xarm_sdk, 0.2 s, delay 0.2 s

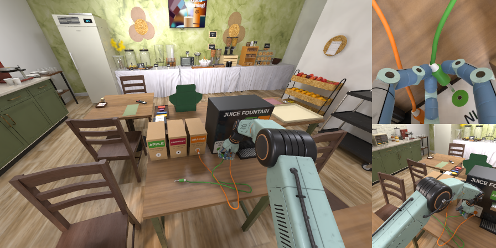R 610 -67 857, 7 18 -98, 85 51 15, 10, tips 0 -11 144, 17 10 147, -8 -1 142. Base. Camera 63 206 1496, 83 -3 -56, -4 -100 0
arm.set_servo_cartesian([610.1, -66.6, 856.8, 171.1, -6.9, 122.3])
arm.set_gripper_position(60)
arm.move_thumb(0.0, -11.3, 144.0)
arm.move_index(17.0, 10.2, 146.9)
arm.move_middle(-8.0, -0.7, 142.3)
base.move(0.0, 0.0, 0.0)

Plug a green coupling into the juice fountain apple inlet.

arm.set_servo_cartesian([628.0, -67.2, 855.5, 170.8, -6.2, 126.9])
arm.set_gripper_position(0)
arm.move_thumb(0.0, -0.5, 138.1)
arm.move_index(-2.7, -7.0, 133.8)
arm.move_middle(7.8, -1.0, 134.3)
base.move(-0.1, 0.0, 0.0)
